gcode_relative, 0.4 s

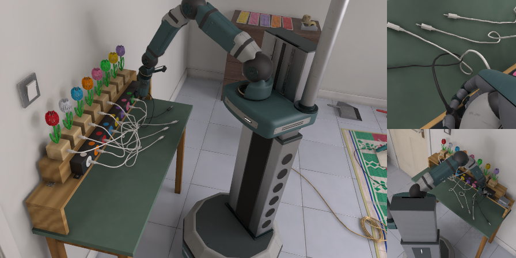R 308 -543 163, -15 -75 -64, 44 53 -72, 1, tips 18 35 106, 19 58 109, 7 45 62. Base. Camera 878 855 1040, -44 -68 -59, -86 50 7

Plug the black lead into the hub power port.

G91 G1 X0.0 Y0.0 Z0.0 A0.0 B0.0 C0.0 S22.0
M100 (thumb) -1.6 -18.4 3.9
M100 (index) -3.3 20.8 0.9
M100 (middle) 0.0 -1.5 6.1
